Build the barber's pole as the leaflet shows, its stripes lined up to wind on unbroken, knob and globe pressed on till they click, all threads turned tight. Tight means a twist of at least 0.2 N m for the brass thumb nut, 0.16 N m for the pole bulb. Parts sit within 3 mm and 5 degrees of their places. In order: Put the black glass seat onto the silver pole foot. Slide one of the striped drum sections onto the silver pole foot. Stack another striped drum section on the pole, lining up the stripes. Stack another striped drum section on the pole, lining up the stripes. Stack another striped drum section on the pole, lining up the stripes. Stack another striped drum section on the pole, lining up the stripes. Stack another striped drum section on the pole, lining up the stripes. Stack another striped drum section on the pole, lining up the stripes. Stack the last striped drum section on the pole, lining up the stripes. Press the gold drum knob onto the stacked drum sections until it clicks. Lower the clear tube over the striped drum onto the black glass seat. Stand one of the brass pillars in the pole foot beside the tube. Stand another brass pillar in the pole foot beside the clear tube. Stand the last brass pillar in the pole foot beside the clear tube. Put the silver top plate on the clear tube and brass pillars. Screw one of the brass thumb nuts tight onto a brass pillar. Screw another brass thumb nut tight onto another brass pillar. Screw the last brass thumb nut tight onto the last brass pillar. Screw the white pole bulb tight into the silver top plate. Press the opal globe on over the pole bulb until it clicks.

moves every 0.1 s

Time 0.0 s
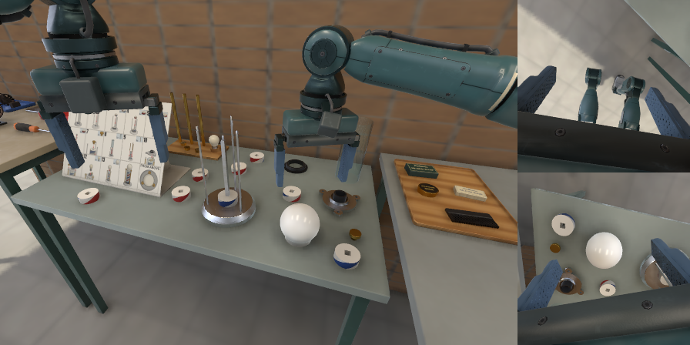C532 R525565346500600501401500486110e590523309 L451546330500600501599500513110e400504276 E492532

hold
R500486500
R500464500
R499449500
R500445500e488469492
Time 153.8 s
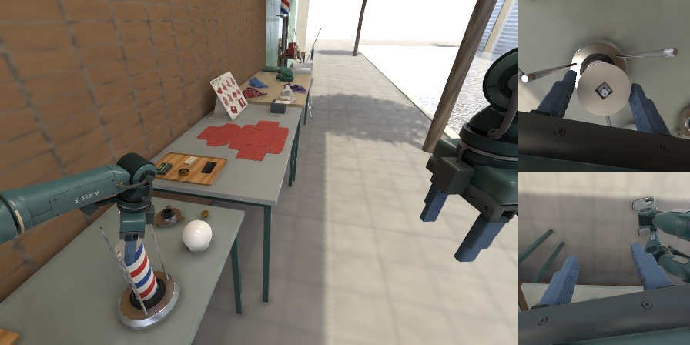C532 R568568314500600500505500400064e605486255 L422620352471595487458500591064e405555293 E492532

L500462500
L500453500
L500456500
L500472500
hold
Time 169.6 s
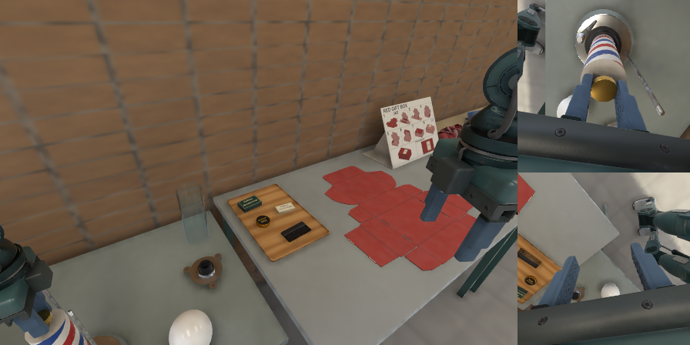C532 R568568314500600500505500400064e605486255 L407614308499600501450499587028e368552243 E492532

L500497500
L500500500500500500500
hold
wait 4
L500500500500500500514
hold
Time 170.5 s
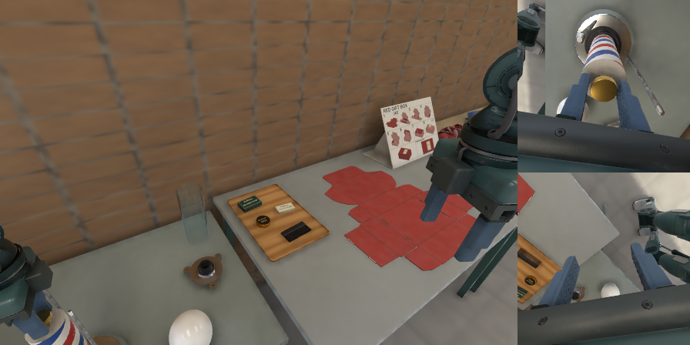C532 R568568314500600500505500400064e605486255 L407614308499600501450499587038e368552243 E492532

hold
hold
L500497500
L500486500
L500474500
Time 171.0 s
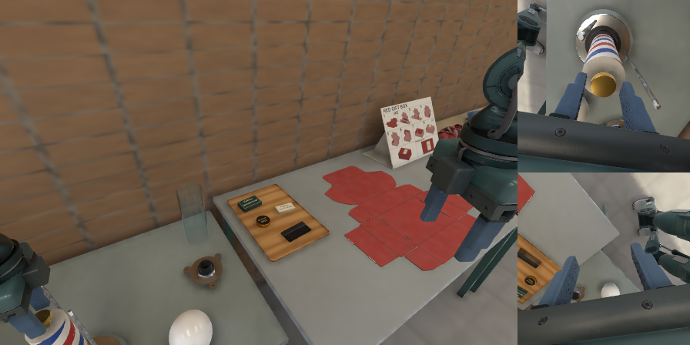C532 R568568314500600500505500400064e605486255 L407610308499600501450499587042e368552243 E492532

L500469500
L500472500
L500483500499500500500
hold
hold
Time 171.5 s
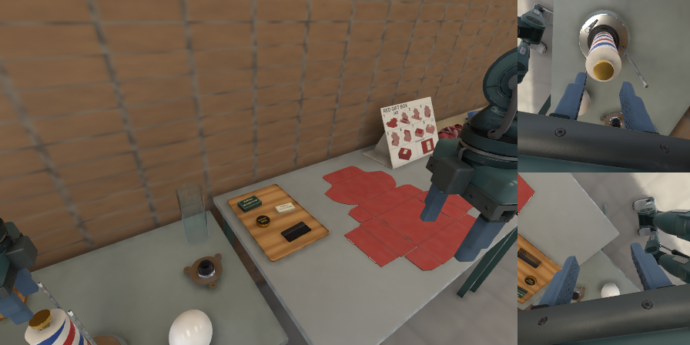C532 R568568314500600500505500400064e605486255 L407600308499600500450499587042e368549244 E492532

hold
hold
L500498500500500500540
L500486500500500500540
L499472503501499500540
L492464517503493500540
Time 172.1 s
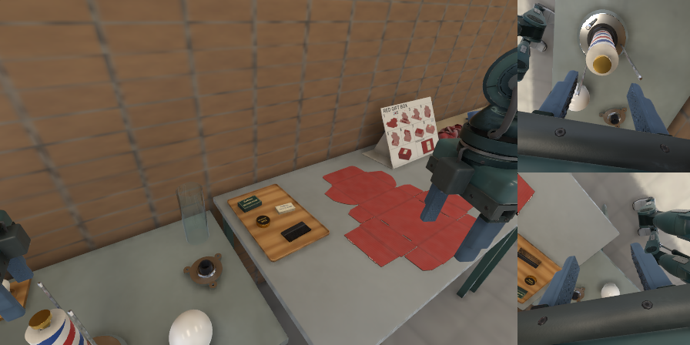C532 R568568314500600500505500400064e605486255 L406593309499600501449498586066e368548244 E492532

L484467534506485499540
L477479549508478497538
L473493557510474495500
L471500561511473494500e508501523
L470501562511473494500e510498526
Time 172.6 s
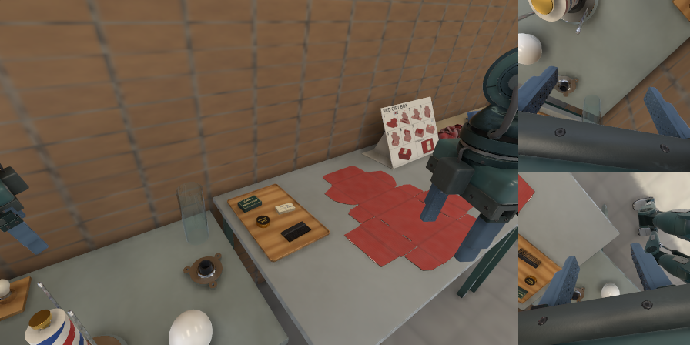C532 R568568314500600500505500400064e605486255 L393585336503598517418493556108e371547254 E492532

L469500562510473493500e513500528
L471502560510474492500
L475517551509478492500
L481532539507483494500
L489537521504490497500
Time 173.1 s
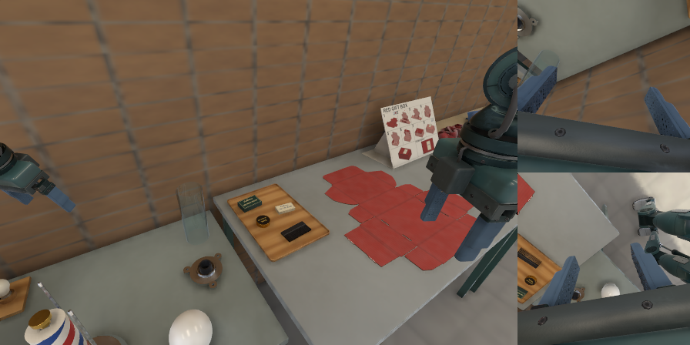C532 R568568314500600500505500400064e605486255 L381593362507594532402500520108e379550269 E492532

L496532508
L499519500
hold
L499501500
hold
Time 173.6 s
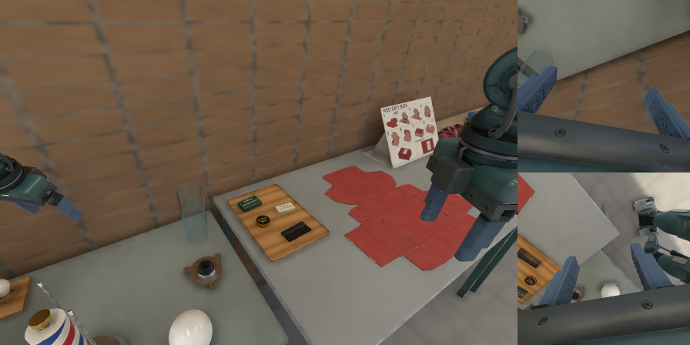C532 R568568314500600500505500400064e605486255 L380600363506594533402500519108e380553269 E492532

hold
B500500499
B502501491
B505502477
B508503460
B511505446
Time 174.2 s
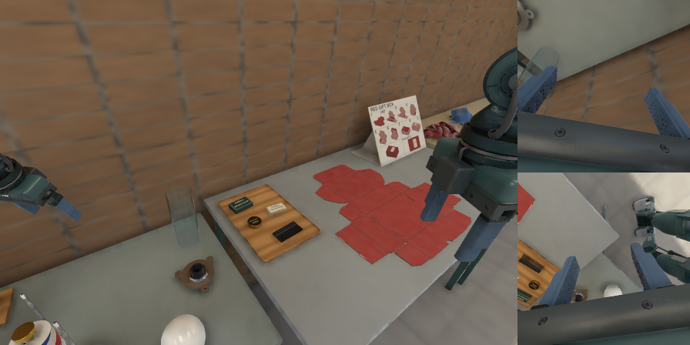C532 R568568314500600500505500400064e606486255 L380600363506594533402500519108e380553269 E492532

B513506436
B514506430
L500500500 B514505429
B514505433
B512505441
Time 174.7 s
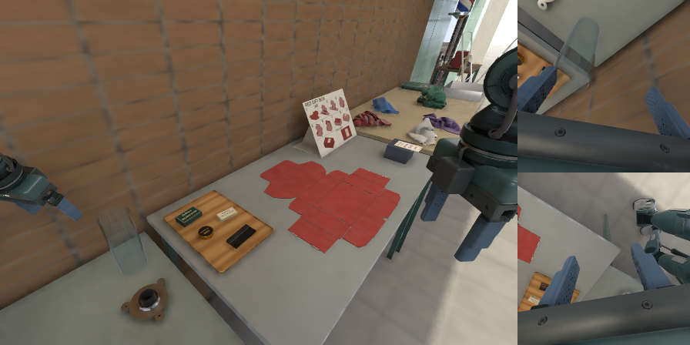C532 R568568314500600500505500400064e605486255 L380600363506594533402500519108e380553269 E492532

B510504452
B507503467
B503501483
hold
hold
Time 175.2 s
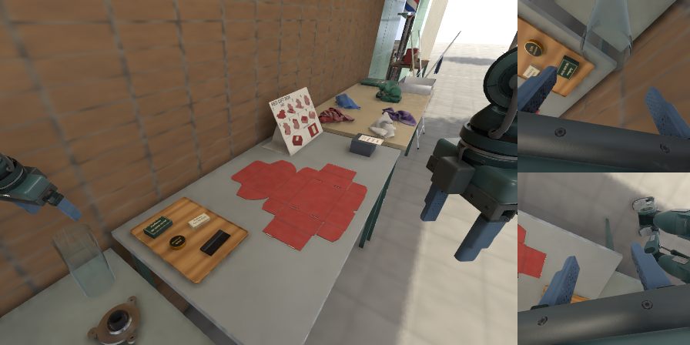C532 R568568314500600500505500400064e605486255 L380600363506594533402500519108e380553269 E492532

hold
hold
hold
hold
L500524501
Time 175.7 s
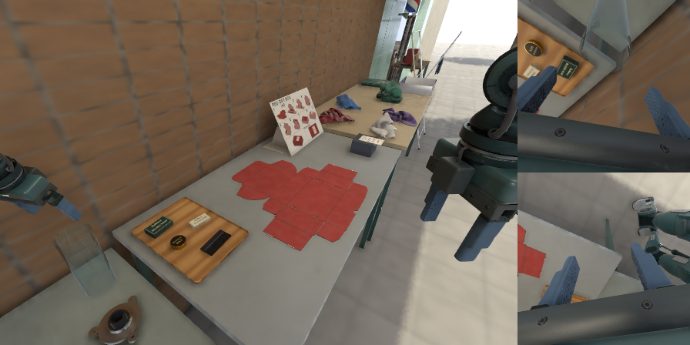C532 R568568314500600500505500400064e605486255 L380600363506594534402500519108e380553269 E492532

L500544502
L500536501
L500512501
L501500500501500500500
hold
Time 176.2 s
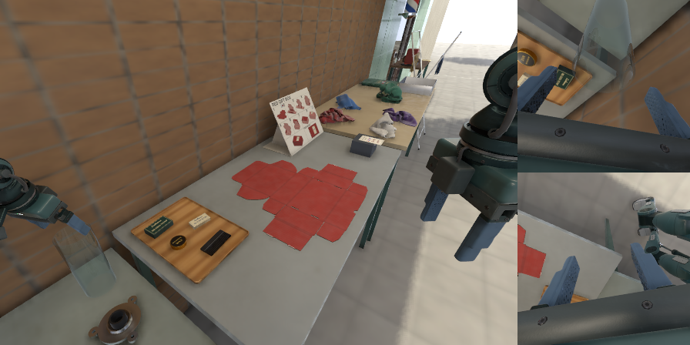C532 R568568314500600500505500400064e605486255 L380612363506594534402500519108e381558270 E492532

hold
L501511502500500500496
L502522504
L502527505500500500495
L501525505
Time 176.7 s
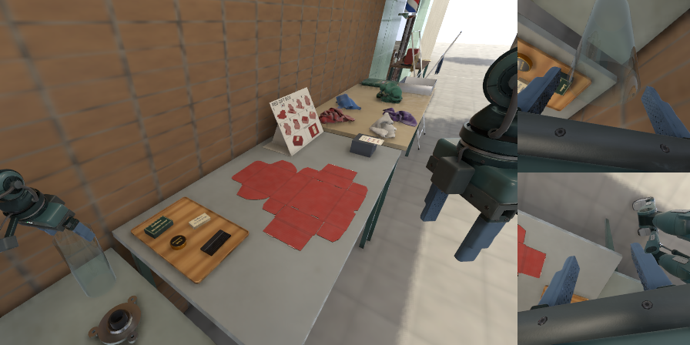C532 R568568314500600500505500400064e605486255 L381621365506594534402500519100e382561271 E492532

L501524504500500500495
L501522504
L501514503
L500505501
hold
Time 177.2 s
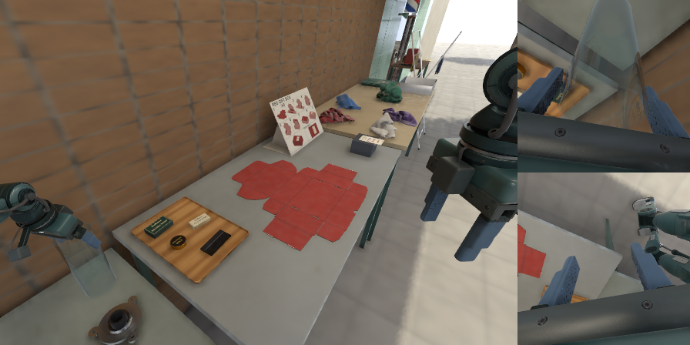C532 R568568314500600500505500400064e605486255 L381628366506594534402500519095e386565274 E492532

L499500499500500500495
L500500500
L500500500500500500495
hold
L500499500500500500495
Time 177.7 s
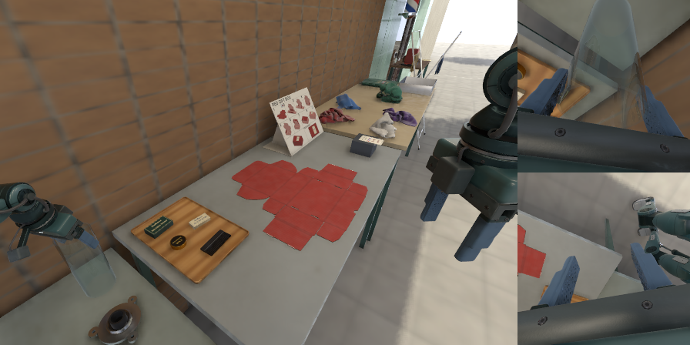C532 R568568314500600500505500400064e605486255 L381628366506594534402500519084e385565274 E492532

hold
hold
hold
L500490500500500500495
L501479498
L505466489500502500500
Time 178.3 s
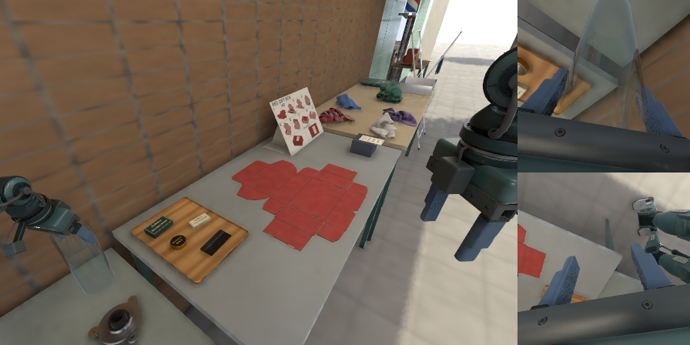C532 R568568314500600500505500400064e605486255 L382623365506594533402500519084e384563273 E492532

L510458477500504500500
L514454469500506500500
L517454464499506500500
L518455463499506499500
L518456463500507499500
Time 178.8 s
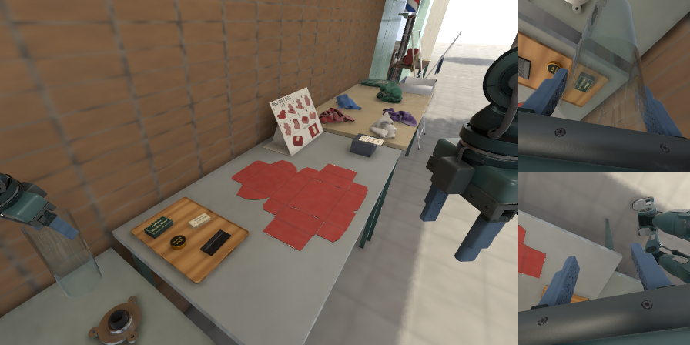C532 R568568314500600500505500400064e605486255 L389599348509594532404500529084e373554258 E492532

L518455463500507499500
L518455462500507500500
L518454462500507500500
L518455462499507499500
L518454463499507499500
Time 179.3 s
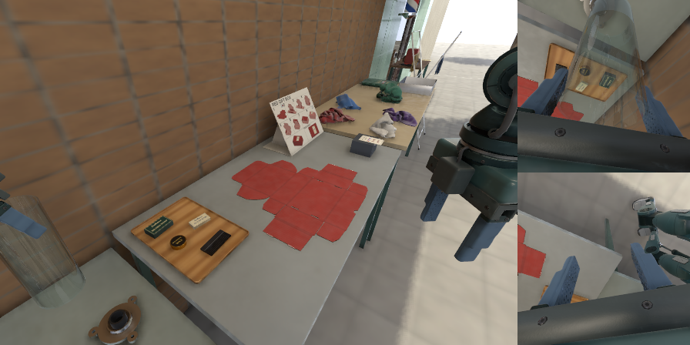C532 R568568314500600500505500400064e605486255 L399576328514594531409500540084e368547245 E492532

L517455463500506500500
L517455463500506500500
L517456464500507499500
L514466471500506499500
L510476480500504500500
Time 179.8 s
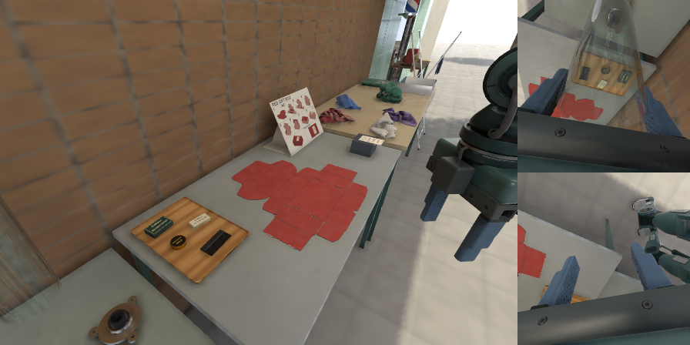C532 R568568314500600500505500400064e605486255 L407555311517594530413500550084e367542238 E492532

L505487490
L502494497
hold
hold
L500500500 B499500504
B497498515
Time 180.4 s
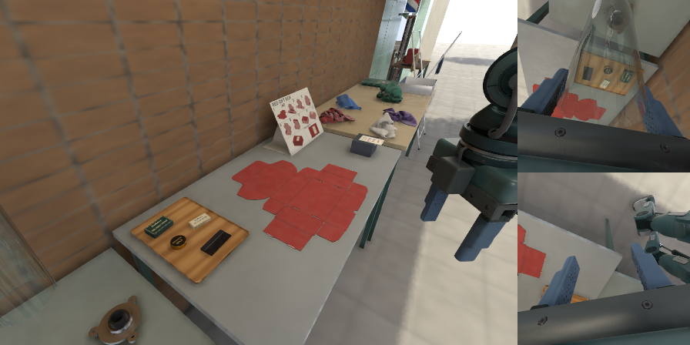C532 R568568314500600500505500400064e605486255 L407553309517594529414500551084e367542238 E492532

B494497532
B491495547
B488494559
B486493567
B486493571
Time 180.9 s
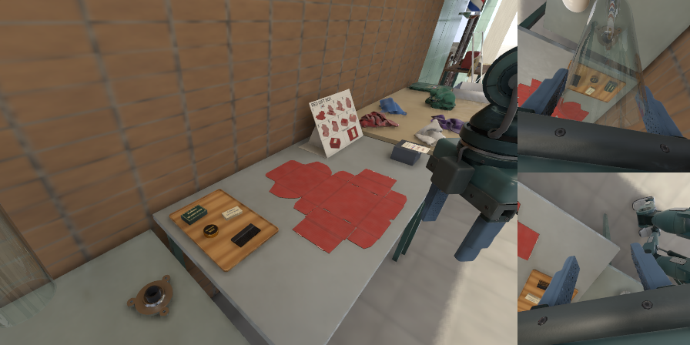C532 R568568314500600500505500400064e605486255 L407553309517594529414500551084e367542238 E492532

B487493569
B488493564
B490494554
B492496541
B495498525
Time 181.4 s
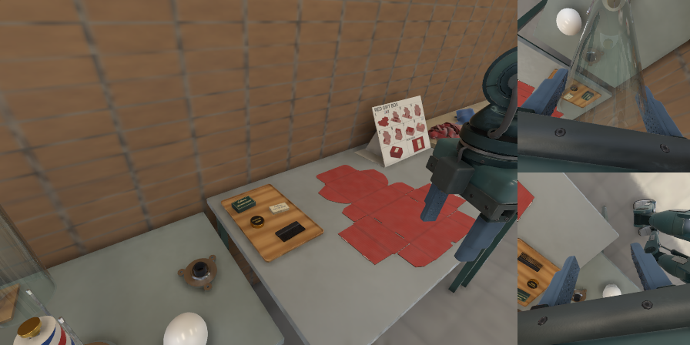C532 R568568314500600500505500400064e605486255 L407553310517594530414500551084e367542238 E492532

hold
hold
hold
hold
hold
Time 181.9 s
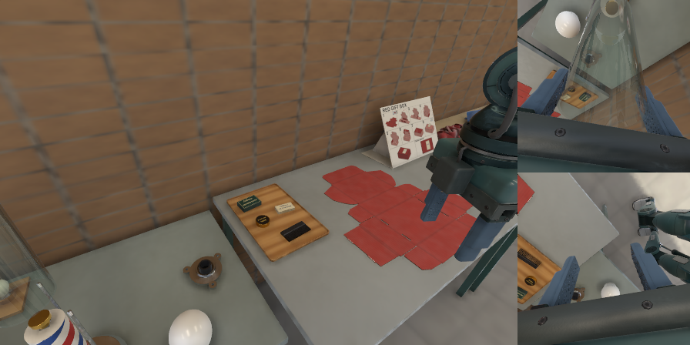C532 R568568314500600500505500400064e605486255 L407553310517594529414500551084e367542238 E492532

L500512499500499500500
L500527499
L499542499500499500500
L499550499
L499555499
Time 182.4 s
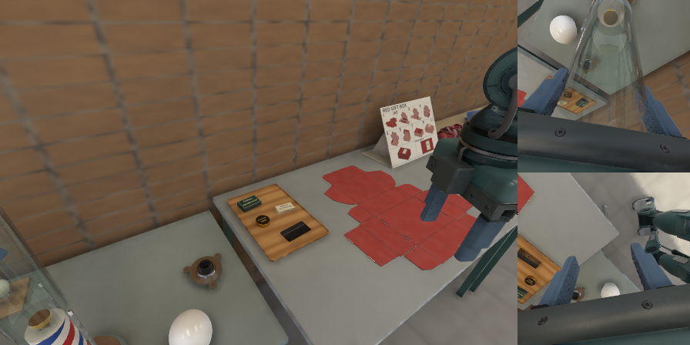C532 R568568314500600500505500400064e605486255 L407570309516594530413500549084e366545230 E492532

L499556499
L499556499
L499556499
L500556499
L500553499
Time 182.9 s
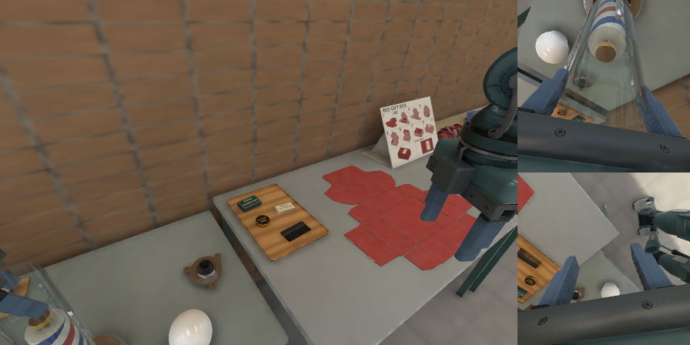C532 R568568314500600500505500400064e605486255 L407600309517594530413500549084e366547225 E492532

L500542500
L499529499
L499514500
hold
L500499500
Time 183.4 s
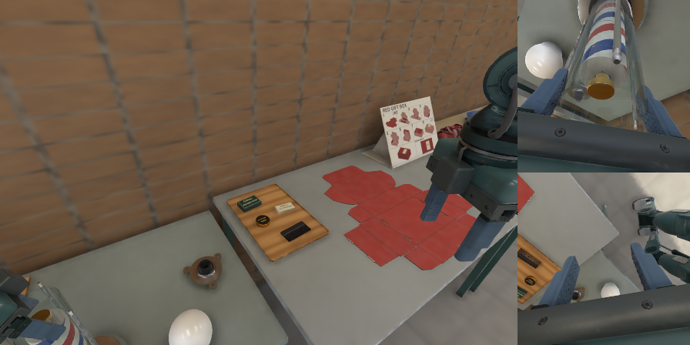C532 R568568314500600500505500400064e605486255 L406614309516594530413500550084e366549226 E492532

hold
hold
L501501500
L502503500
L502505500
L502505500
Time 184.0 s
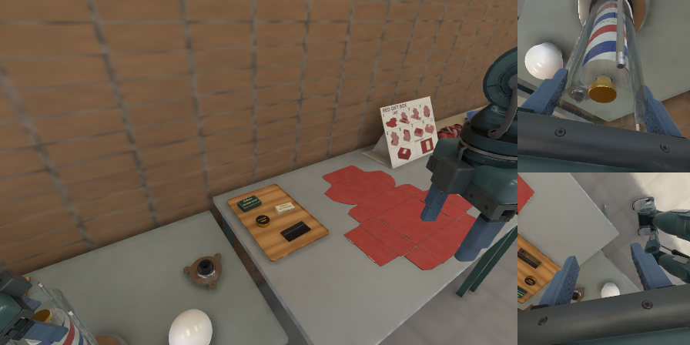C532 R568568314500600500505500400064e605486255 L407616309516594530413500549084e366550226 E492532

L501505499
L501505499
L500505500
L500506500
L500506500
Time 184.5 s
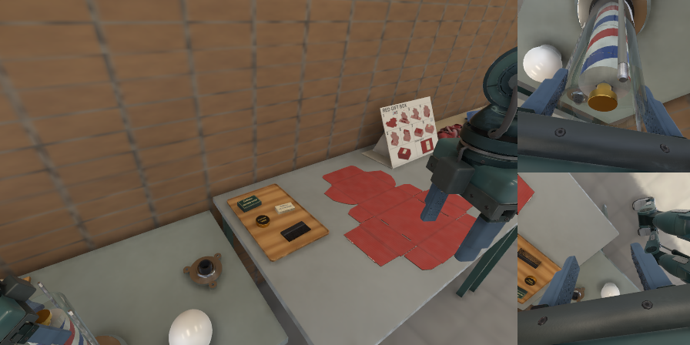C532 R568568314500600500505500400064e605486255 L407618309516594530413499549084e366550227 E492532

L500507500
L500508500
L500509500
L500510499
L500510499
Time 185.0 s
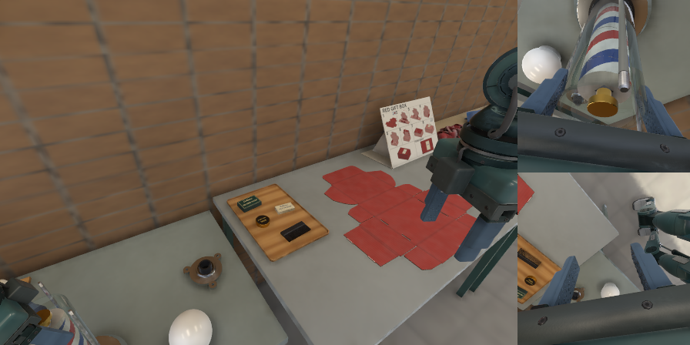C532 R568568314500600500505500400064e605486255 L407620310516594530413499549084e366551228 E492532

L500511500
hold
L499500501
hold
hold
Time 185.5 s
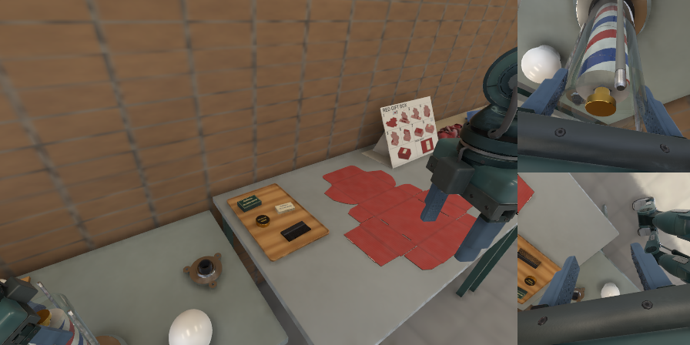C532 R568568314500600500505500400064e606486255 L407619310516594530413500549084e366551227 E492532

L501501499
hold
hold
L500500500500500500500
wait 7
L500500500500500500510
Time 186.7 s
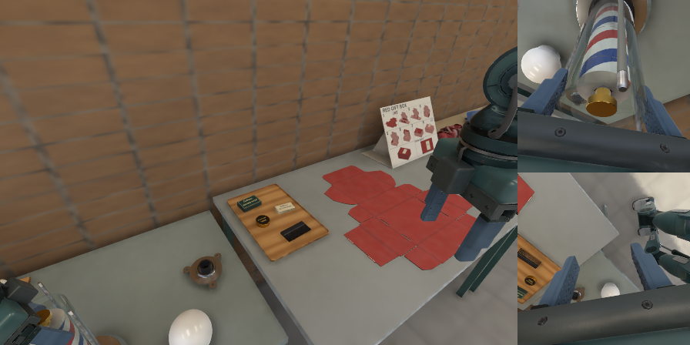C532 R568568314500600500505500400064e605486255 L407620310516594530413499549084e366551227 E492532

hold
hold
hold
L500498500
L500483500
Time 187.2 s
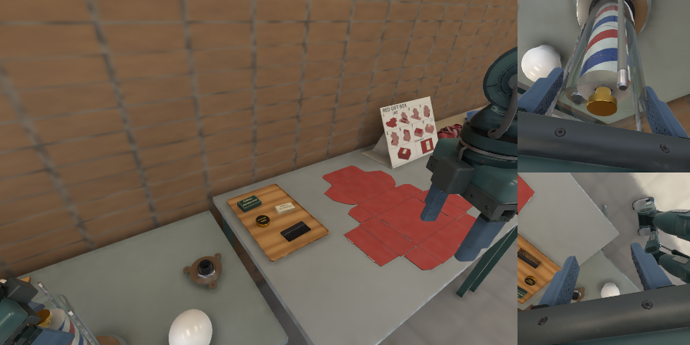C532 R568568314500600500505500400064e605486255 L407619309516594530413499549094e366551227 E492532

L501465500
L501455499
L501456499
L500471500
hold
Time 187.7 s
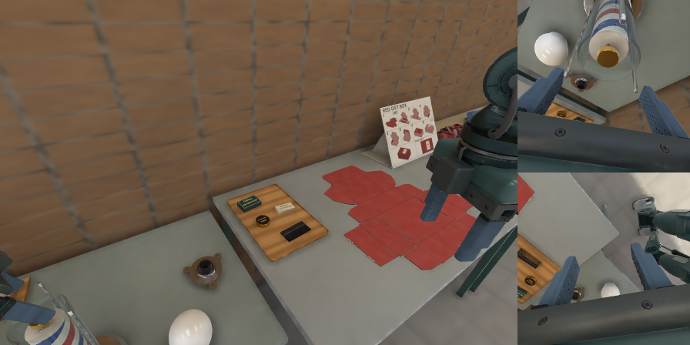C532 R568568314500600500505500400064e605486255 L407600309516594530413499549094e366547225 E492532

L500499500
hold
L498500502499498499495
L484501513495484498500
L468501526490467497500
L458502533489457497495
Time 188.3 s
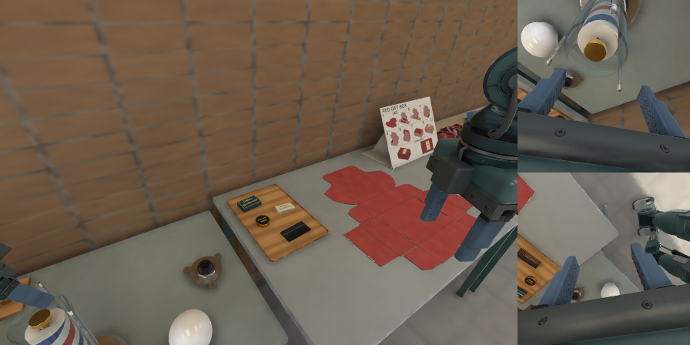C532 R568568314500600500505500400064e605486255 L401600315512596527404505528089e366549230 E492532

L457502534490455498500
L457501533491455499495
L459500532492457500500e508505536
L472501521495471501495
L489501508498488501500
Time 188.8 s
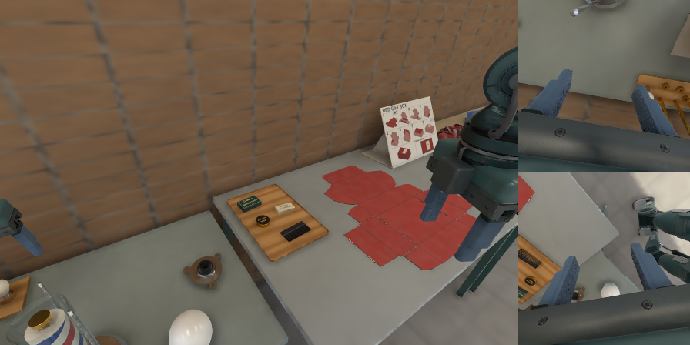C532 R568568314500600500505500400064e605486255 L381600330499599516411507456074e370553247 E492532

L498500500500497501495
hold
L500500500501500500495
L500501500500500500500
L500500500500501500495
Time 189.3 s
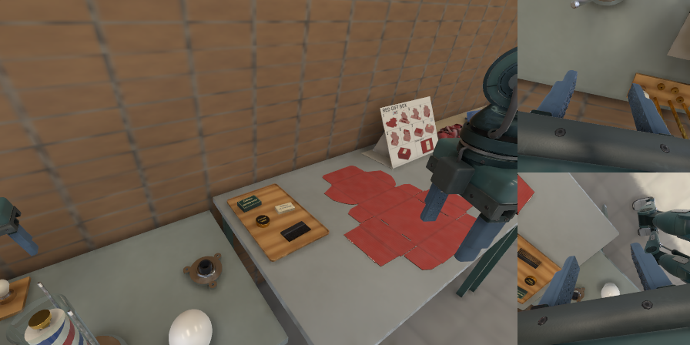C532 R568568314500600500505500400064e605486255 L380600330498599516412506453064e370553248 E492532

L500500500
L500500500500500500495
hold
L500500500500500500495
hold
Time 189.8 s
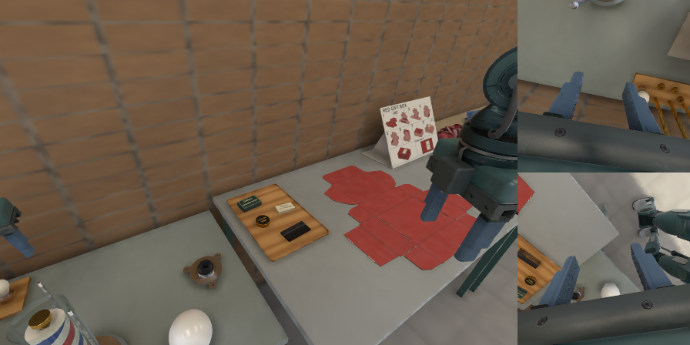C532 R568568314500600500505500400064e605486255 L380600330498599516412506454049e370553248 E492532

L500500500500500500495 B500503500
B500509500
L499501500500500500495 B501515500
L499501500 B501520499
L499501500500500500497 B501525499
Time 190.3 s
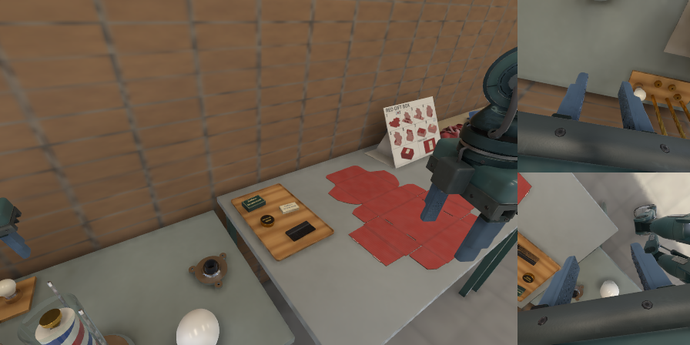C532 R568568314500600500505500400064e605486255 L380601330498599516412506454039e370553248 E492532

B501529499
B502533500
B502535500
B502536499
B502536499
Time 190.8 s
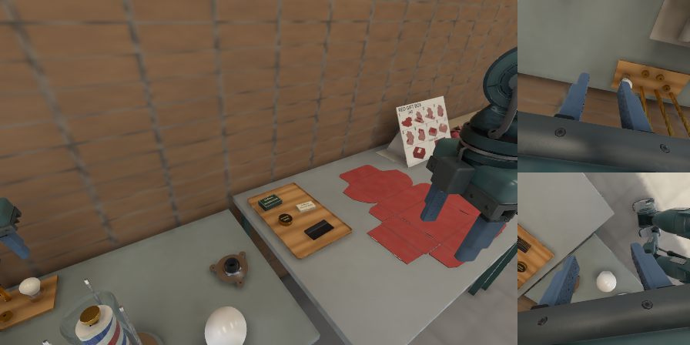C532 R568568314500600500505500400064e606486255 L380601330498599516412506454036e370553248 E492532

B502536499
B502535499
B501533499
B501529500
B501525500
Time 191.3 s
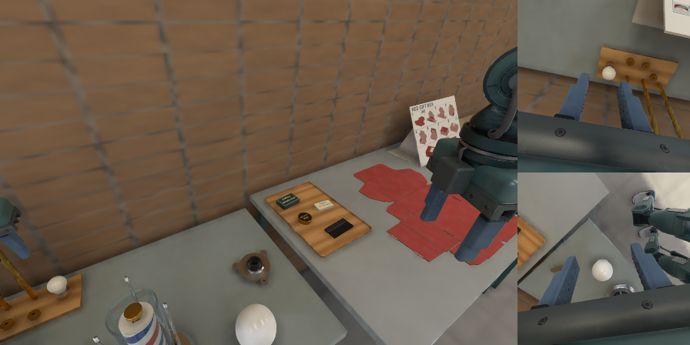C532 R568568314500600500505500400064e606486255 L380601330498599516412506454036e370553248 E492532

B501520500
B501515499
B501509500
hold
hold
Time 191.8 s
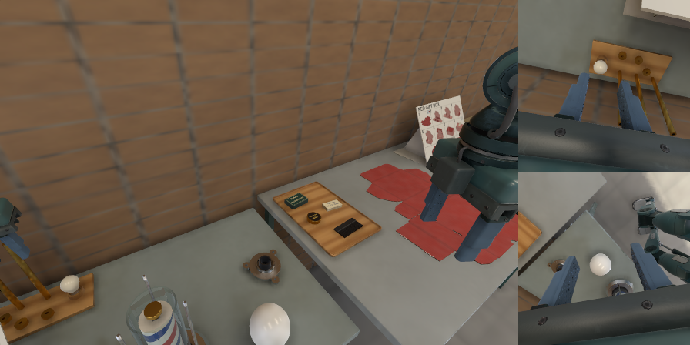C532 R568568314500600500505500400064e606486255 L380601330498599516412506454036e370553248 E492532

hold
hold
hold
L482505514498481501500
L465509528497462502500
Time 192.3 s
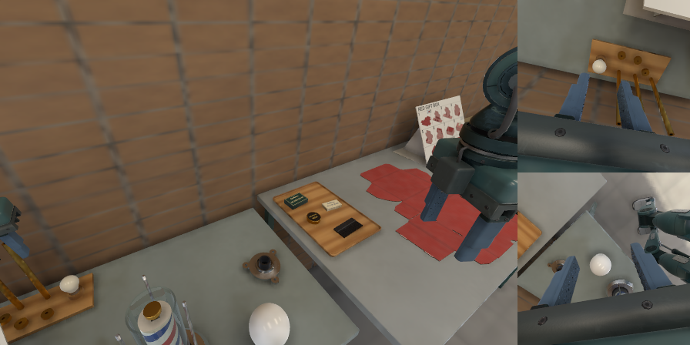C532 R568568314500600500505500400064e605486255 L378601332496599515416505445036e370554250 E492532

L457512534497454503500
L458511532498455505500
L463509528500460505500
L468507525501466505500
L472507522501471505500
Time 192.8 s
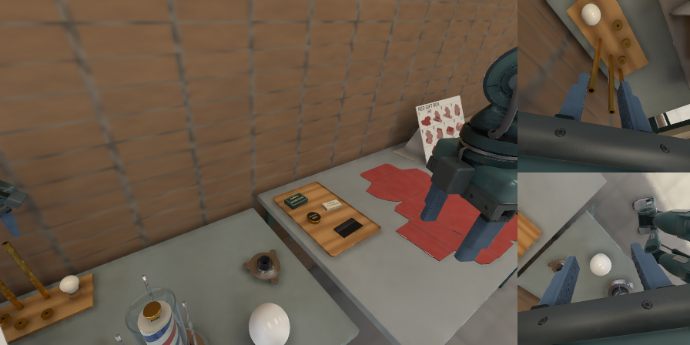C532 R568568314500600500505500400064e605486255 L358607348483599504477500403036e382555272 E492532

L483504514501481504500
L493501505
hold
hold
L494511503500500501497
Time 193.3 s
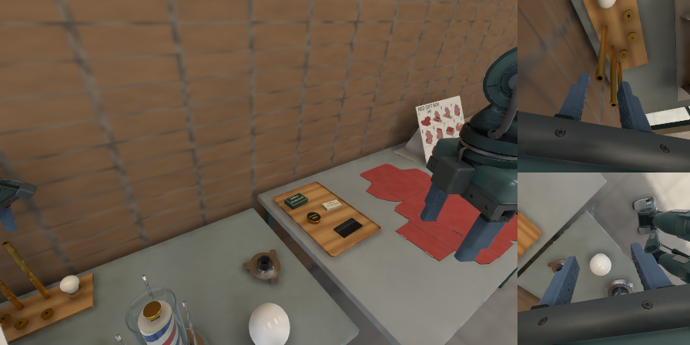C532 R568568314500600500505500400064e605486255 L353608351480598501493500400036e387555279 E492532

L490522505500501502496
L492527504
L495524501500500501496
L496522500
L497521500500500500497
